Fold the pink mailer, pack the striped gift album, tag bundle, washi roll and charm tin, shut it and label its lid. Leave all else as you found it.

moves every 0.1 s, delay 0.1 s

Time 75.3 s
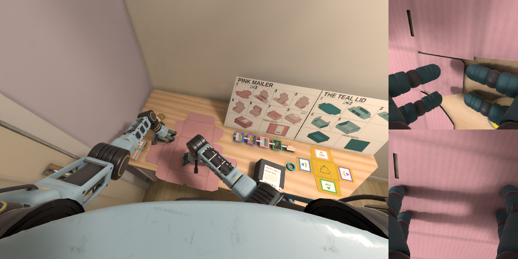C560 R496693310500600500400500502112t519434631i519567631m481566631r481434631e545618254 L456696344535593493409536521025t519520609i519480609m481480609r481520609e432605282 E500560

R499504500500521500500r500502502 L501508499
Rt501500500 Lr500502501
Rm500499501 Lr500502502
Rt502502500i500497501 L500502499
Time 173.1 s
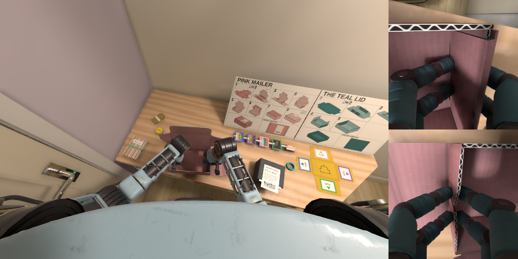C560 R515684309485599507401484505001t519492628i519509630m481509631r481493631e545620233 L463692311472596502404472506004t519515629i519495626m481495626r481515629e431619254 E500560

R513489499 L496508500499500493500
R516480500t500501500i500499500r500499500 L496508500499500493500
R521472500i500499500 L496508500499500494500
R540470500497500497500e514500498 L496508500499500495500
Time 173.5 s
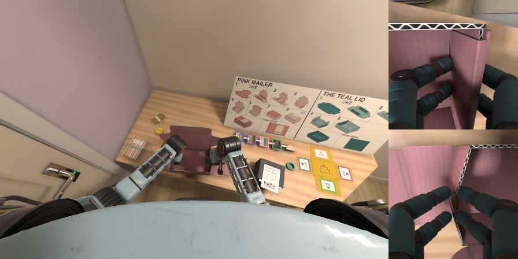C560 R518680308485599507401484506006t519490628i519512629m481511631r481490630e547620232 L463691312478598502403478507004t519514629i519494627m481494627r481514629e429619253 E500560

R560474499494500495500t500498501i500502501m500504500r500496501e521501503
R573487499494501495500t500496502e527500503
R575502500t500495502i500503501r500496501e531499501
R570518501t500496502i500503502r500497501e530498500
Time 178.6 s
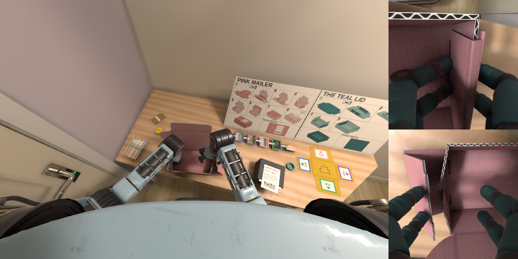C560 R514673308491600501401491508072t518455631i519543631m481543631r481456631e544620236 L463691311482598501402482507004t519513629i519494627m481493627r481513628e428619252 E500560

R525502498502500525500t500498500r500491500
R527512498502500527500t500504501e516499484
R526520499502500527500e514499489
R521526500502501527500t500504501i500495501m500495501r500506502
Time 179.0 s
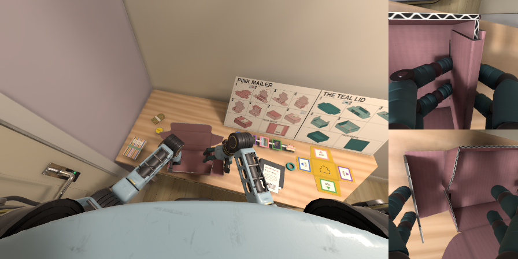C560 R520672307467594502406467507094t518443631i519553631m481553631r481441631e549620230 L463691311482598501402482507004t519513629i519494627m481493627r481513628e428619252 E500560

R515529500502501526500t500506501i500489501m500489501r500513502
R505525501502501520500t500507501i500488501m500488501r500514502
R495519501t500504501i500493501m500493501r500509501
R486506502501501506500t500505500i500494500m500494500r500508500
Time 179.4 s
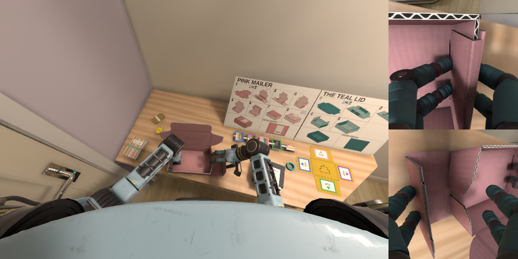C560 R525680306443582504418443506080t518449632i519545632m481546632r481450632e553620230 L463691312482598501402482507004t519513629i519494627m481493627r481513628e428619252 E500560

R481495502t500496499i500511499m500511499r500490499
R480488502500500500500t500495499r500485498
R481485502r500485498
R481486502499500498500t500498500m500505499r500490498
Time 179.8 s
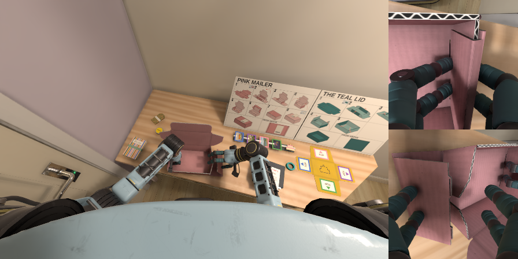C560 R521680307439579505421439506085t518447631i519549632m481549632r481449632e551620230 L463691311482598501402482507004t519513629i519494627m481493627r481513628e428619252 E500560

R481488502499500497500
R480489503499500497500r500496499
R479490502499500497500t500504501
R478492503500500496500t500506501r500499500e487500501
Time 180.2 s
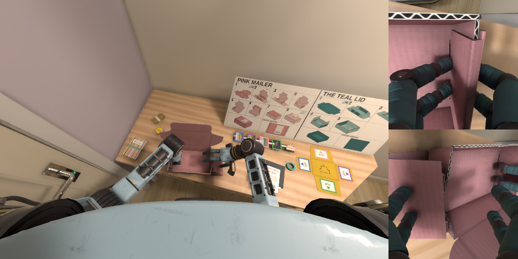C560 R516676307441581505419441507096t518441630i519554631m481554631r481442630e549620229 L463691311482598501402482507004t519513629i519494627m481493627r481513628e428619252 E500560

R477494503500500495500t500508501r500501500
R477497503500500495500t500509502r500503501
R478499503500500495500t500509502r500505501
R482502502499500494500t500508502r500505501
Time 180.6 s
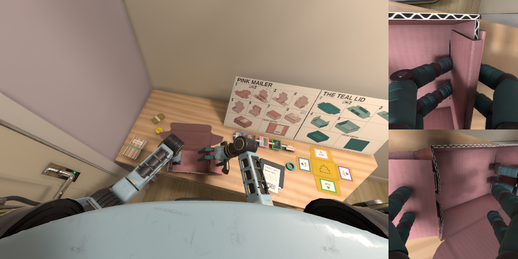C560 R511673308446584505416446506094t518443630i519554631m481554631r481441630e546620230 L463691312482598501402482507004t519513629i519494627m481493627r481513628e428619252 E500560

R486503502499500493500
R490503501
hold
hold
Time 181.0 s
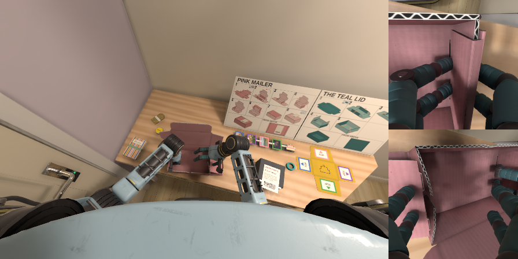C560 R507674308452588504412452507091t518446631i519554631m481554631r481445631e544620231 L463691312482598501402482507004t519513629i519494627m481493627r481513628e428619252 E500560

hold
hold
R507496500501500505500
R517491499501500510500t501505500
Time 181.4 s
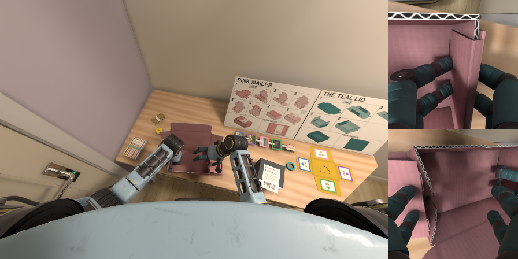C560 R506674308453588503412453507091t518446631i519554631m481554631r481445631e543620231 L463691312482598501402482507004t519513629i519494627m481493627r481513628e428619252 E500560

R528486498501500514500
R535484498501501516500t501501500
R539487498501501515500t500499500e516500494
R540492498501500514500t500497500e516500497
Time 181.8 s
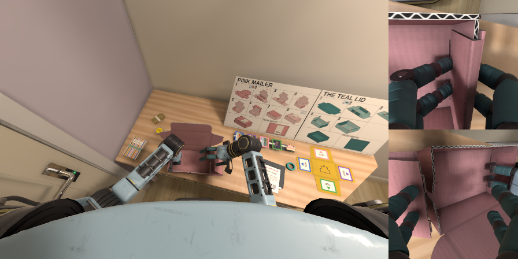C560 R515670307442581505419441506087t519451631i519554631m481554631r481445631e548620229 L463691311482598501402482507004t519513629i519494627m481493627r481513628e428619252 E500560

R538503498501500512500t500497500
R534513498501500509500t500496500
R526525499501500507500
R517532500
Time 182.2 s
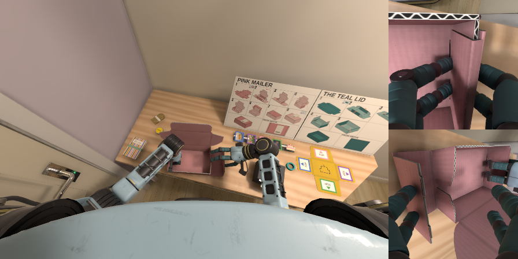C560 R526671306432573505427431506090t519447632i519554631m481554631r481445631e553620228 L463691311482598501402482507004t519513629i519494627m481493627r481513628e428619252 E500560

R508536500500500502500
R500534500
R495526501
R492517501
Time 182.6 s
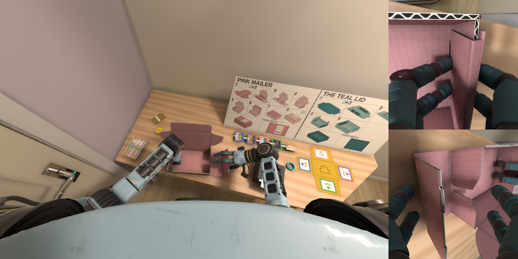C560 R529681306429570506430429505091t519446632i519554631m481554631r481445631e555620231 L463691311482598501402482507004t519513629i519494627m481493627r481513628e428619252 E500560

R493509501
hold
R497502501500500500500
hold
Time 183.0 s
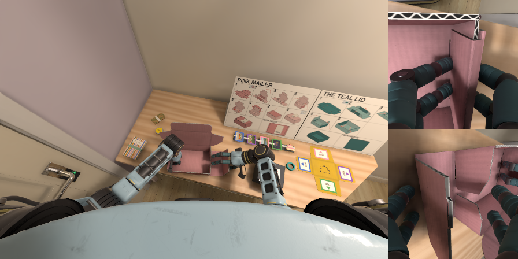C560 R527684306429571506430429505091t519446632i519554631m481554631r481445631e555620232 L463691311482598501402482507004t519513629i519494627m481493627r481513628e428619252 E500560

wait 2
R495500501t499499499
R491500501
R490500501
R492499501
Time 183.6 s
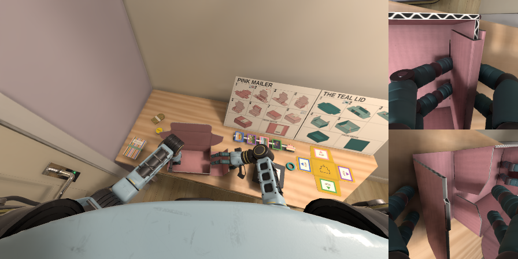C560 R526684306429571506430429505092t518446631i519554631m481554631r481446631e554620232 L463691311482598501402482507004t519513629i519494627m481493627r481513628e428619252 E500560

R494497501
R495493501t500501501
R494490501e494500497
R493487501
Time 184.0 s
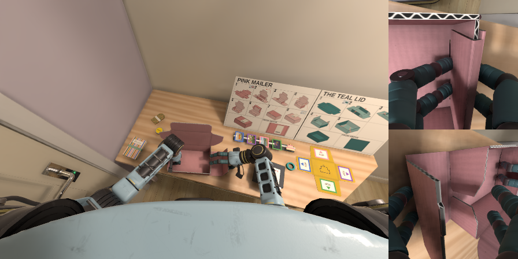C560 R524683306430571506429429505093t518445631i519554631m481554631r481445631e553620232 L463691311482598501402482507004t519513629i519494627m481493627r481513628e428619252 E500560

R490485502500500499500r500502501
R488485502500500498500t501502500
R485485502500500497500t501503500r500503501
R482486502499500496500
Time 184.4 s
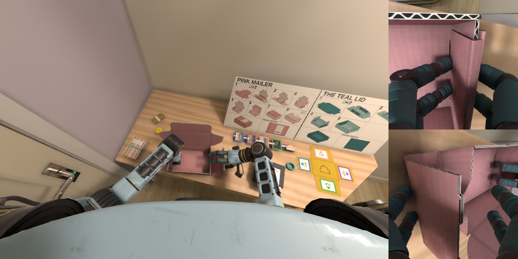C560 R523679306431572506429430505093t518444631i519554631m481554631r481444631e551620230 L463691311482598501402482507004t519513629i519494627m481493627r481513628e428619252 E500560

R480487502499500495500r500504501
R478489502499500494500t500503501
R477491502499500494500r500504500
R475492502499500494500
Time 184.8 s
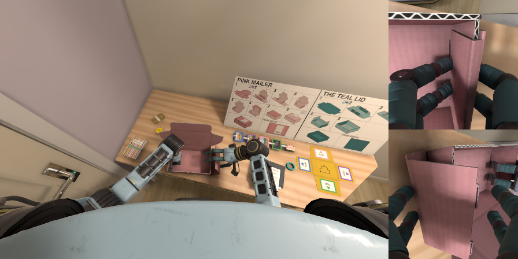C560 R518675307435576505425434506092t519445631i519554631m481554631r481445631e549620229 L463691311482598501402482507004t519513629i519494627m481493627r481513628e428619252 E500560

R475494503499500494500
R475496503499500493500
R477499503499500492500e487499503
R480501502499500491500t499500500r500500501e487499503
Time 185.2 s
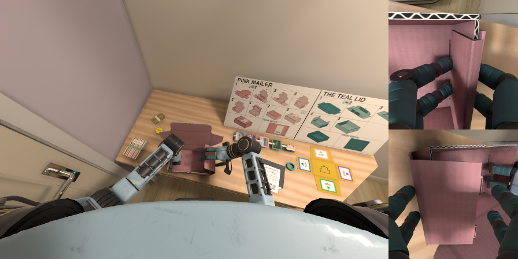C560 R511672307440580505420440506090t519447631i519554631m481554631r481448631e546620229 L463691311482598501402482507004t519513629i519494627m481493627r481513628e428619252 E500560

R486502502
hold
Rr500499500
Rt500499500
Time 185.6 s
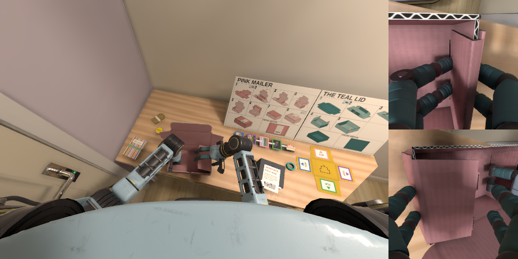C560 R507673308447585504416447507090t518447631i519554631m481554631r481448632e543620230 L463691311482598501402482507004t519513629i519494627m481493627r481513628e428619252 E500560

hold
Rr500499500
Ri500496500m500495500
R500501501500500501500
R502502500501500502500t500499500i500496500m500495500
R503502500501500503500i500496500m500495500
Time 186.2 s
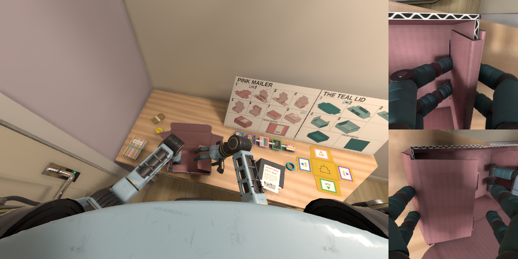C560 R507673308447585504416447507089t518446631i519552631m481551631r481446631e543620230 L463691311482598501402482507004t519513629i519494627m481493627r481513628e428619252 E500560

R504503500i500495500m500495500r500499500
R504503501500500502500m500495500
R503504501i500495500m500495500
R503504501i500495500m500495500
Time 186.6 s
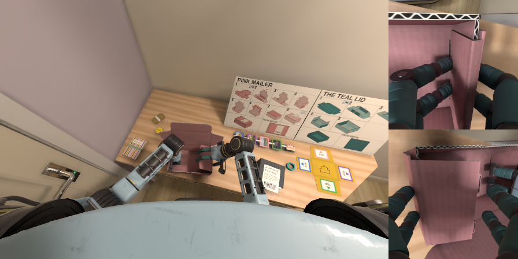C560 R508673308445583505417445506085t518446631i519547631m481546631r481446631e544620230 L463691311482598501402482507004t519513629i519494627m481493627r481513628e428619252 E500560

R503504501i500495500m500495500
R502504501500500499500i500495500m500495500
R501504501500500496500i500495500m500495500
R500505501499500491500i500495500m500495500
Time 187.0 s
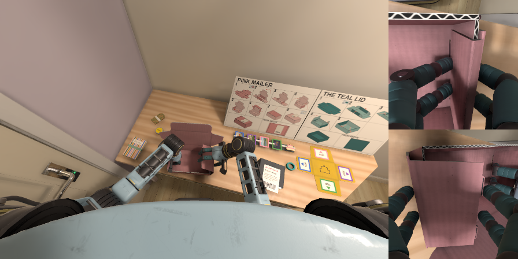C560 R509674308445583505417445507080t518445631i519542631m481541631r481445631e545620230 L463691311482598501402482507004t519513629i519494627m481493627r481513628e428619252 E500560

R498506501499500486500i500495500m500495500
R497507501498500481500i500495500m500495500
R497508501498500478500i500495500m500495500r500499500
R497509501498500476500i500495500m500495500
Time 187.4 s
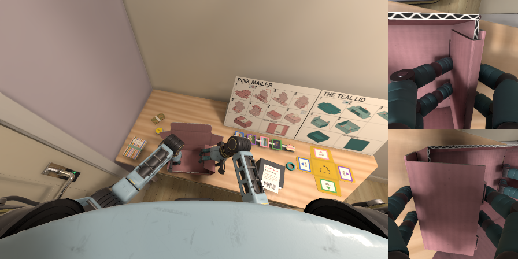C560 R510676307455589504411455507075t518445631i519536631m481535631r481445631e544620230 L463691311482598501402482507004t519513629i519494627m481493627r481513628e428619252 E500560

R498509501498500475500i500495500m500495500
R498510501498500475500i500495500m500495500e489499513
R499512501498500476500i500495500m500495500e488499513
R500514501499500480500i500495500m500495500
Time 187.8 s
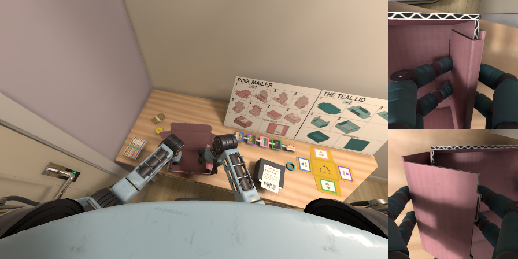C560 R510679307480598502402480508070t518445631i519531631m481530631r481444631e542620234 L463691311482598501402482507004t519513629i519494627m481493627r481513628e428619252 E500560

R501516501499500485500i500495500m500495500
R503518500i500494500m500495500
R504520500i500494500m500495500
R503520500t500501500i500494500m500495500
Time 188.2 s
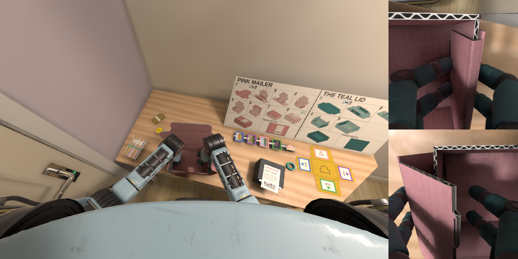C560 R511683307499600500400499508066t518444631i519525631m481524631r481443631e540620237 L463691311482598501402482507004t519513629i519494627m481493627r481513628e428619252 E500560

R503518500500500500500i500494500m500495500r500501500
R502515500i500494500m500495500
R501512500i500494500m500495500
R500509500i500494500m500495500
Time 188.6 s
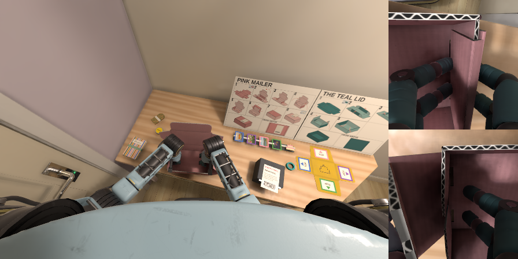C560 R513688308501600500400501508064t518438629i519519631m481519631r481438629e540620238 L463691312482598502402482507004t519513629i519494627m481493627r481513628e427619252 E500560

R499507500i500494500m500495500
R499505500i500494500m500495500
Ri500494500m500495500
R498504501t500506502i500494500m500495500
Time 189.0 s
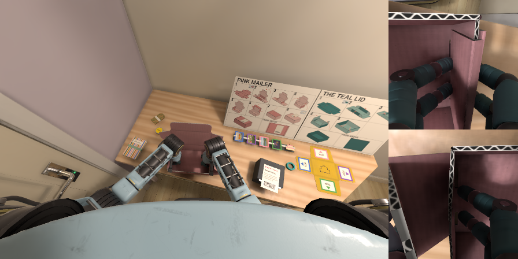C560 R514689307501600500400501508058t518438629i519512631m481513631r481437629e541620238 L463691312482598502402482507004t519513629i519494627m481493627r481513628e427619252 E500560

Ri500494500m500495500
Rm500495500
R496504500m500495500
R496505500t500513503i500491495m500492496r500517504
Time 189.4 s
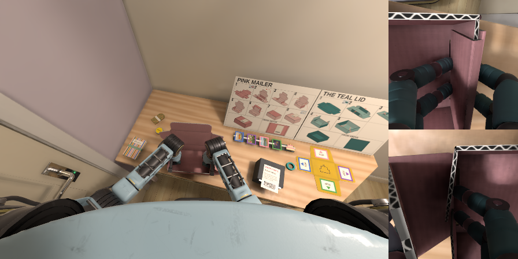C560 R514689307501600500400501508051t518438629i519506631m481508631r481437629e541620238 L463691312482598502402482507004t519513629i519494627m481493627r481513628e428619252 E500560

R496507500t500521504i500483490m500484491r500528504
R495509500t500527503i500478485m500479486r500537503
R495510500m500482488
hold
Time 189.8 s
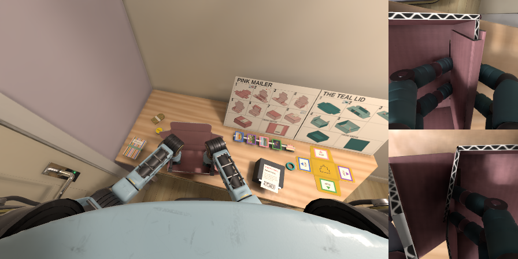C560 R515690308501600501400501508044t518443630i519503630m481501628r481443630e541620238 L463691312482598502402482507004t519513629i519494627m481493627r481513628e427619252 E500560

hold
hold
R496505500
R497499500
R497495500
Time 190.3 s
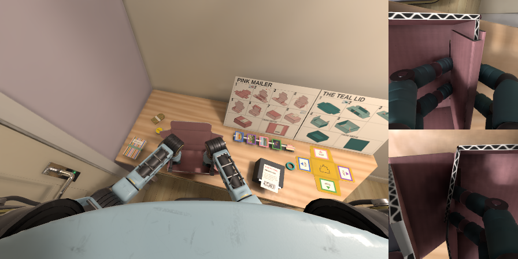C560 R515690308501600501400501508041t518446630i519503630m481501628r481446630e541620239 L463691312482598502402482507004t519513629i519494627m481493627r481513628e427619252 E500560

R496490500
R495481500t500516502i500476484m500481488r500526501
R495472500t500513502i500474483m500480486r500523501
R495462500500499503500
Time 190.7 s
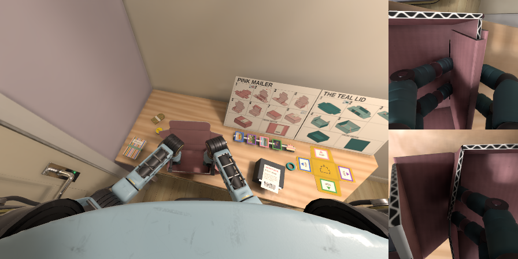C560 R515686307501600501400501508037t518452631i519505631m481503630r481452631e542620237 L463691311482598501402482507004t519514629i519494627m481494627r481513629e427619251 E500560

R495455500500499506500i500473481m500478485
R497451500500499511500e498499492
R501450500501500516500i500472481e498499490
R511454499501500521500i500473482e503499487
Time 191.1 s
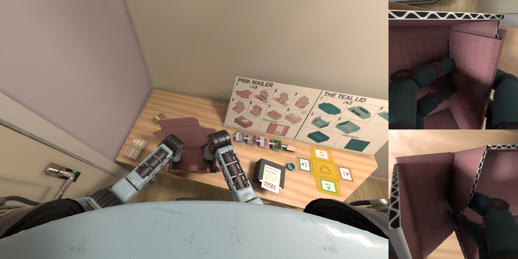C560 R514673307495600501400495508038t518453631i519507632m481504630r481453632e543620235 L463691311483598501402482507004t519515630i519496625m481495626r481515629e428619251 E500560

R524461498502500524500m500477484e509499486
R542474497502499526500t500509500e516500485
R555488496502499526500t500509500i500471482m500484489r500518500e521500486
R560504496502499526500m500495497e523500489
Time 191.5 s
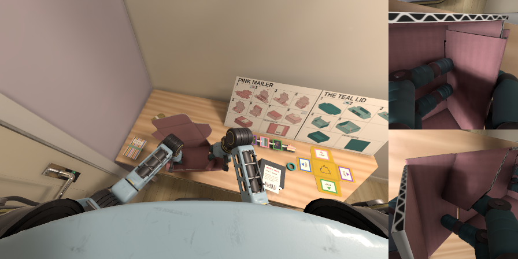C560 R519664306472596502404471508033t518460632i519510633m481487619r481461633e544620230 L466691311487599501401487508005t519513630i519492625m481492626r481513630e428619250 E500560

R557517496502500527500i500471483m500503503
R538533497502500527500t500509499i500519508m500527513r500503498
R522541499503501527500t500509498i500542507m500545507
R509536500503501523500t500507499i500544504m500543505
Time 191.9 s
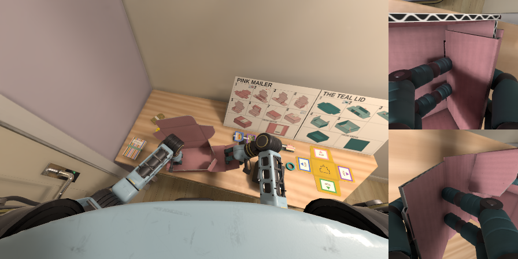C560 R533669305446584503416445506013t518469632i519499628m481501628r481474632e549620228 L464691311485599501401485507004t519512629i519492626m481492626r481512629e427619251 E500560

R500525500502501515500i500534500m500522500
Rt501500500i500512499m500503499
Ri500501500
Rt500499500i500496500m500496500
